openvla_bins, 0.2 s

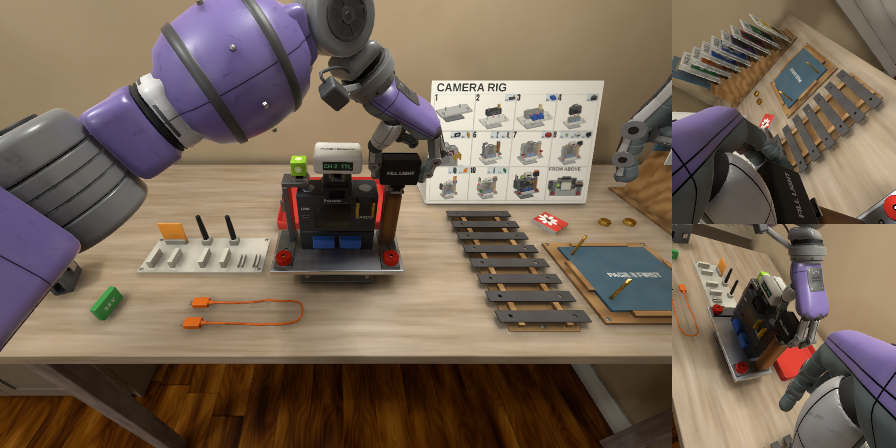R 272 -36 229, 0 77 64, -64 -49 59, 22, tips 15 21 124, 15 72 125, 6 43 74, -10 40 66. L 98 -81 435, -1 60 80, -100 0 -1, 52, tips 15 -12 124, 24 -79 125, 7 -80 125, -10 -44 55. Base. Head 0 40. Camera 439, 0 -77 -64

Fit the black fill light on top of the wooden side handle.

128 128 128 128 128 128 58 128 128 128 128 128 128 128 128 128 128 128 128 128 128 128 128 128 128 100 128 128 128 128 128 128 128 128 128 128 128 128 128 128 128 128 128
